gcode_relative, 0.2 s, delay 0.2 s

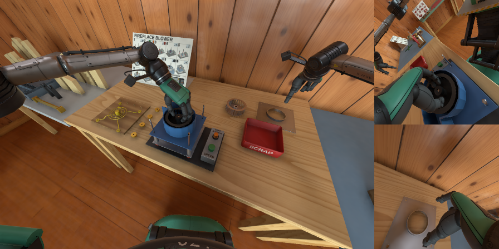R 650 -430 137, -1 -1 -100, 77 -63 0, 96, tips 15 -12 123, 23 102 125, 6 107 125, -10 40 66, -21 39 60. L 481 66 141, 2 0 -100, 42 91 1, 33, tips 15 -23 124, 24 -70 125, 7 -71 125, -10 -40 66, -21 -39 60. Base. Head 4 41. Camera 143 6 481, 65 5 -75, 7 -100 -1

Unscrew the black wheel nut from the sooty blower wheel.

T1 G91 G1 X0.0 Y0.0 Z0.0 A0.0 B0.0 C0.0 S95.5
T2 G91 G1 X-0.5 Y-0.2 Z-0.6 A0.3 B0.1 C-25.6 S33.3
